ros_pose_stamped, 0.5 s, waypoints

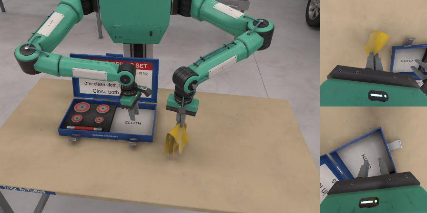R 483 3 101, 5 12 -99, 94 -33 0, 30. L 603 188 166, 0 -1 -100, -34 -94 1, 3. Base. Camera 1338 65 876, -76 4 -65, 3 100 3
right_pose: {position: {x: 0.4834, y: 0.0026, z: 0.1012}, orientation: {x: -0.815, y: -0.576, z: -0.054, w: 0.036}}
right_gripper: {position: 0.0304}
left_pose: {position: {x: 0.6029, y: 0.1880, z: 0.1659}, orientation: {x: 0.985, y: -0.173, z: -0.001, w: 0.003}}
left_gripper: {position: 0.0031}
base: {forward: 0.0000, left: 0.0000, turn_left: 0.000}

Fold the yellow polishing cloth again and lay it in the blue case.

left_pose: {position: {x: 0.6030, y: 0.1881, z: 0.1660}, orientation: {x: 0.985, y: -0.173, z: -0.002, w: 0.003}}
left_gripper: {position: 0.0000}
base: {forward: 0.0000, left: 0.0002, turn_left: 0.000}
